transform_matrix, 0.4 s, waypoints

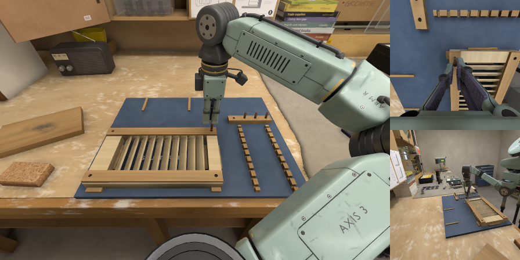R 632 -47 109, 0 0 -100, -100 0 0, 7. Base. Head 0 44. Camera 238 0 433, 72 0 -69, 0 -100 0
matrix: 0.004 -1.000 0.000 0.632 -1.000 -0.004 -0.004 -0.047 0.004 0.000 -1.000 0.109; gripper: 0.007
base: 0.000 0.000 0.000
head: 0.001 0.767

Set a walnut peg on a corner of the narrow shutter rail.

matrix: 0.004 -1.000 -0.003 0.633 -1.000 -0.004 -0.002 -0.047 0.002 0.003 -1.000 0.104; gripper: 0.000
head: 0.002 0.767
